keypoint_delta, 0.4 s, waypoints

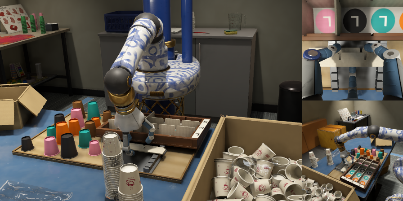R -69 502 988, 13 93 35, 64 18 -74, 59, tips 0 -38 147, 33 19 147, -33 19 147. Base. Camera 546, -1 34 94, 100 4 0

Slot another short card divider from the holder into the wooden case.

R502475504504491515505496518t500500500i500500500m500500500 B500500500
